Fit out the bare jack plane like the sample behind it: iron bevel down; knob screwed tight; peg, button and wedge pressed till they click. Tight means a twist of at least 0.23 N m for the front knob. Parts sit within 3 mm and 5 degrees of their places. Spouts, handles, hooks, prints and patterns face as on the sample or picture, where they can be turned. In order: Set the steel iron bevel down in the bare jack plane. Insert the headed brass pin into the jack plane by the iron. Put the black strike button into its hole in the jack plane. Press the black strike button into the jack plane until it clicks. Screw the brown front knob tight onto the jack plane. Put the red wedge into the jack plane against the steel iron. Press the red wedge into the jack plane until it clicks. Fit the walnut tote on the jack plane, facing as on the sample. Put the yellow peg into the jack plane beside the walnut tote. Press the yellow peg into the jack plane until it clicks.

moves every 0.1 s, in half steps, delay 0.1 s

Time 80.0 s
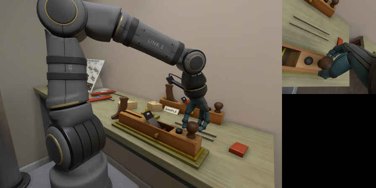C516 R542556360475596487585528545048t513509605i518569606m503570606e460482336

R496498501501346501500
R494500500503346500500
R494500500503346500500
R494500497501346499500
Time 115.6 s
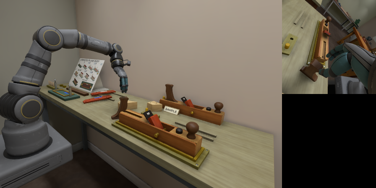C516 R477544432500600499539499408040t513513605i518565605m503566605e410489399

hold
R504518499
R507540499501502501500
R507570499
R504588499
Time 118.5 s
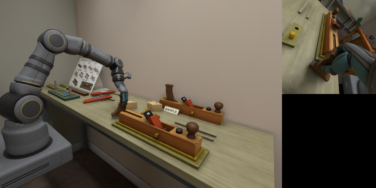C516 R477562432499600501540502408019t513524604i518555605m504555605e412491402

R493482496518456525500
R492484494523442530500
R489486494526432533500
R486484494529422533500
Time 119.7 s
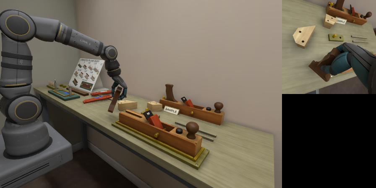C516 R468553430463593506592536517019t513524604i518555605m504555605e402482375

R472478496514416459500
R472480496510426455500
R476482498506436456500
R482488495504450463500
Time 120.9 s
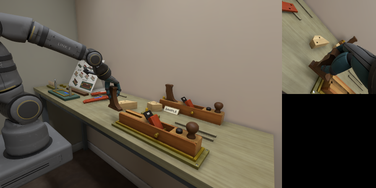C516 R464551426500600501565499576019t513524604i518555605m504555605e391483357

hold
R504502499499500499500
R509504497
R511506495497498497500
R513506493499498496500
R510504493
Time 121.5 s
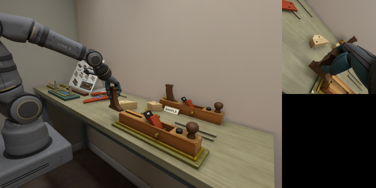C516 R465552426501600500565499576019t513524604i518555605m504555605e391483357

R509502495499498499500
R509500495
R510500493
R513500491
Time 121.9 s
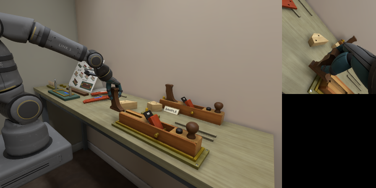C516 R467552425503600499564499577019t513524604i518555605m504555605e392482358

R514502489
R513502491
hold
hold
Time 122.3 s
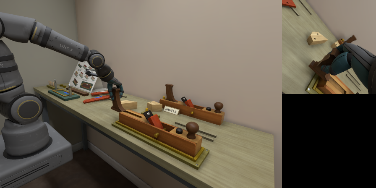C516 R469553423503600499564499577019t513524604i518555605m504555605e393482358

hold
hold
R510500493
R519502485
R531502474
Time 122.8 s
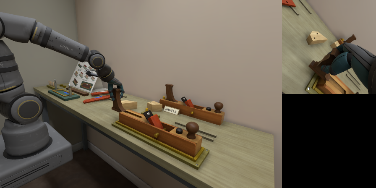C516 R469553423503600499564499577019t513524604i518555605m504555605e393482358

R539502469e518498499
R545502463
R548502460
R549502459
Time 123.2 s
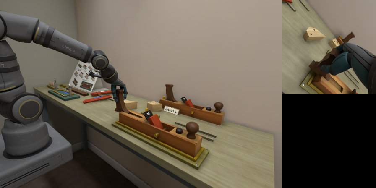C516 R475553418503600499564499577019t513524604i518555605m504555605e395482358

R549502459
R549502459
R548502460
R541502467
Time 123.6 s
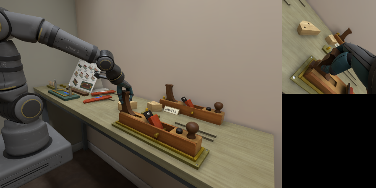C516 R482553412502600499564499577019t513524604i518555605m504555605e399482361

R531502474
R523502481
R519502485
R513502491
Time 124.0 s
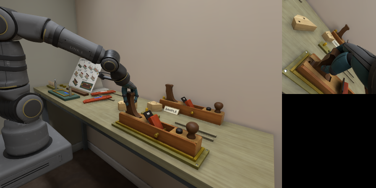C516 R488553407503600499564499577019t513524604i518555605m504555605e401481364

hold
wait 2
R504502499t500515496i499490497m500495499
R503502500t500505499i500497499m500498499
Rt500499500i500501500m500501500
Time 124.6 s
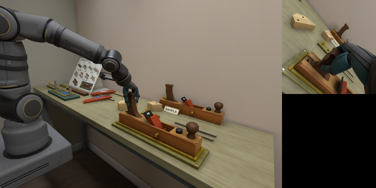C516 R489553406503600499563499577019t514523605i518555605m504555605e402481366

R503500500t500499500m500501500
R500500500t500499500i500502500m500502500
R500498500t500498500i500502500m500503500
R499498501t499495500i500506500m500506500
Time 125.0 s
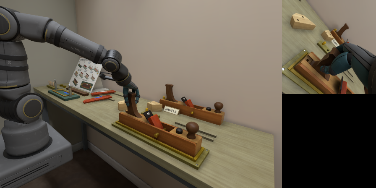C516 R489553406503600499564499577023t515521605i518557605m504557605e402481366

R500494503t499489500i500510500m500510500
R498476504t499491500m500509500
R498452504t499494500
R494418505
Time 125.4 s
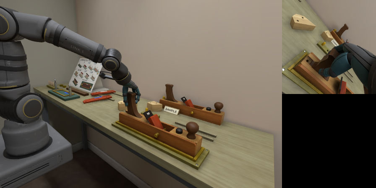C516 R489551406503600499564499577041t513512605i518566605m504566605e401481365

R493398507
R493414507
hold
R500482503500500500500
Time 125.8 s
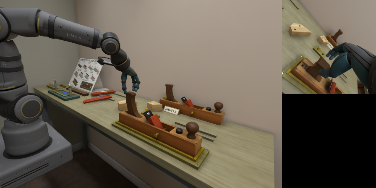C516 R487537407503600499564499577044t513511605i518567605m504568605e399482360

hold
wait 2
R500502500
Ri499501500
Rt500498500i499504501m500496498
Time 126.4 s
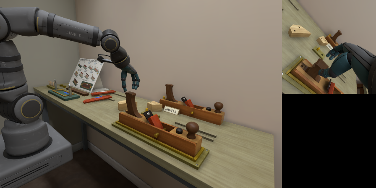C516 R487536407503600499564499577044t513511605i518567605m504568605e398482360

Rt500491501i498511501m500485490
Rt500484500i497517500m501474476
Rt500481499i496517498m501474465
Rm502485470
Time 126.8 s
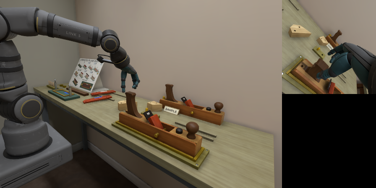C516 R487536407503600499564499577052t513500605i516582606m503547589e398482360

Ri498505498m502494481
Rt500497499m500498492
Rm500499496
hold
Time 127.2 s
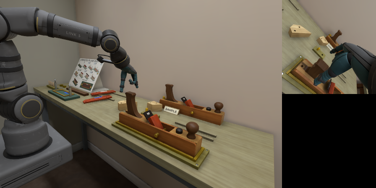C516 R487536407503600499564499577060t513490603i513589604m505537564e398482360

R503500503t500507501i500492501
R512498513496504498500t500513501i500487501
R522496526493510496500t500515501i500484501
R535496546489520491500t500513500i500486500
R542498565486526488500t500512500i500486500
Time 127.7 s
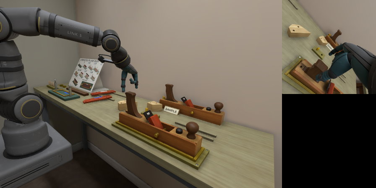C516 R489536409504600498565499576043t513501605i513577605m505536563e399482362

R549512578483532485500t500514500i500487500
R550528585481534482500t500513500i500490500
R551550586479536484500i500496500
R550568585479536484500t500502500i500497500
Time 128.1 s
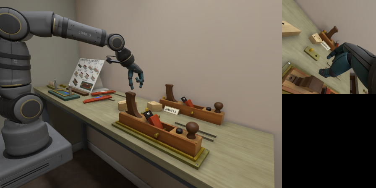C516 R496537419509599488576501564021t513516605i513561605m505536563e403481373

R548586581478536485500i499500500
R543596575478534485500t500503499i500495499m500500499
R539600565479532487500t500502500i500499500
R532594555482528490500t500506499i500495499e520568621
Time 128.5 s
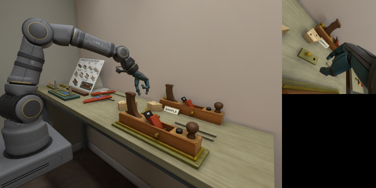C516 R503549432513596473588501548016t513519604i513559605m505536562e409486392

R526576542486522491500t500512497i501489497m500500498
R517556530489516494500t500502500i500498500m500500501
R511532517t500496501i500504501
hold
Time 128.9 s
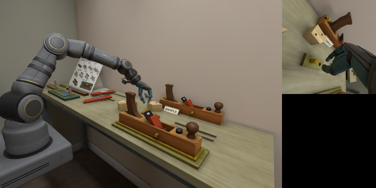C516 R508563440514592463594500535004t513527603i514551603m505536561e412496409

hold
hold
R500512497
R499524496
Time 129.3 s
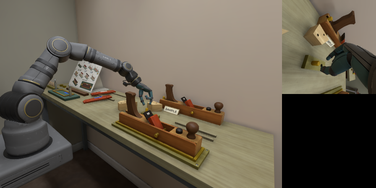C516 R508564441514591462594500533014t513521605i513558605m505536563e412498412

R499534496
R500536497t500504500i500499500
R500532500t500506500i500497500
R500524500
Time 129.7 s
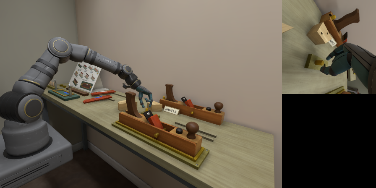C516 R508569440514591461594500534014t513521605i513558605m505536563e412499413

R500514500t500505500i500497500
Rt500505500i500497500
R501502499i500497500
Rt500505500i500497500
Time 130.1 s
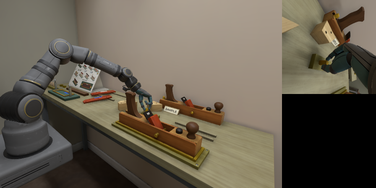C516 R508572440514591462594500533006t513527605i513554605m505536563e413500414

Rt500502499i500499500
Rt500506498i500495499m500500499
Rt501510496i501491497m500500497
Rt501511496i501489496
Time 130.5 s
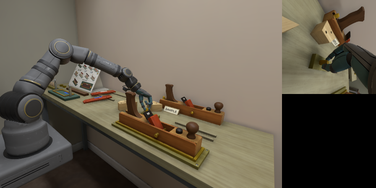C516 R508572440514591462594500534003t513529605i513554605m505536563e413500414

R500490500t501512496i502488496m500500497
R500474500m500500497
R500454500
R501440499m500500497
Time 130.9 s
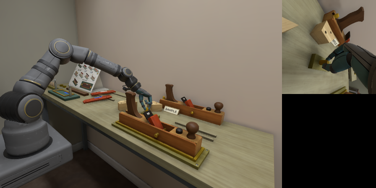C516 R508571440514591462594500533002t513530604i513552605m505537559e412500413

R500426497500498500500
R497408497500492500500
R493392493500488500500m500500498
R486378488500482500500
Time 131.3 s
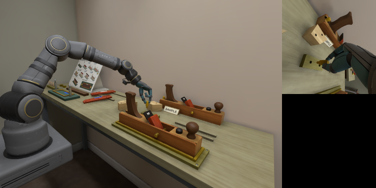C516 R508560440514591462594500535002t513530604i513553605m505537556e411496410

R470392471500476500500
R445426450500466500500m500501498
R423474430500462500500
R411520419499458501500
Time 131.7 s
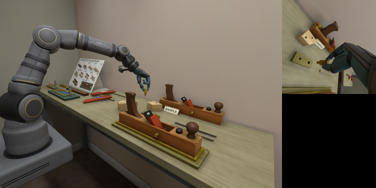C516 R504543437519591464589499546002t513530604i513553605m505537554e407488398

R406552418500460503500
R406566421500460503500
R415564427500464503500
R426552433500468500500
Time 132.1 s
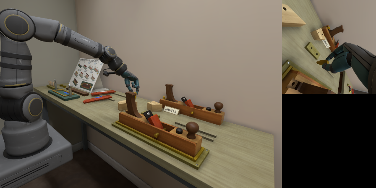C516 R490548423527591469576500565002t513530604i513553605m505538553e402481371

R451542445499476501500
R481534460
R504528475
hold
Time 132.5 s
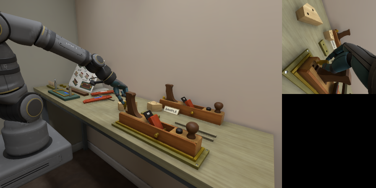C516 R480555414531591474565500576002t513530604i513553605m505538553e399483353

hold
R504502499500500500500
R503500500
hold
hold
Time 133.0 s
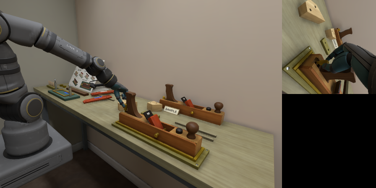C516 R482558412531591474565500576002t513530604i513553605m505538553e399483354

R501502499501500499500
R501506499502500496500
R500510497503500494500
R500512497
R501510499
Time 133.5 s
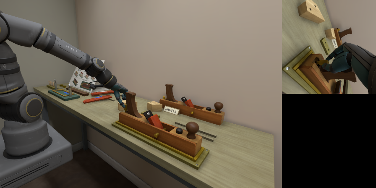C516 R482558412533591475565498576002t513530604i513553605m505538553e398483354

R501510499
R503510500
R501510501
hold
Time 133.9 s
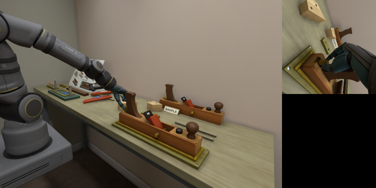C516 R482560412533591475565497576002t512530604i513553605m505538553e398483355

hold
Rt503511497
hold
hold
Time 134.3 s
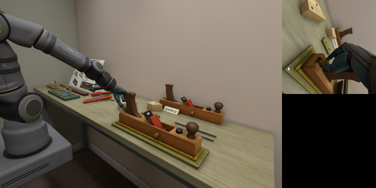C516 R482560412533591475565497576002t512530604i513553605m505538553e398483356

R503504500t504519492i503481492
R501506501t505529485i505472486
R501508501t505530484i506471485
R501510501
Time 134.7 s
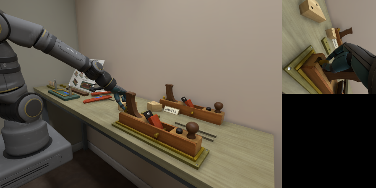C516 R482561412533591475565497576001t513531604i513552605m505538553e398483356

R503512500
R501514499
hold
hold
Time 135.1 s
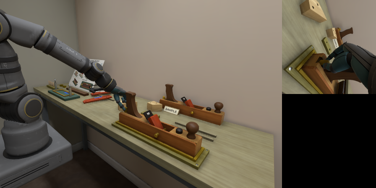C516 R482562412533591475565497576001t512532604i513552605m505538553e398482357

R503508500500500500500
hold
hold
hold
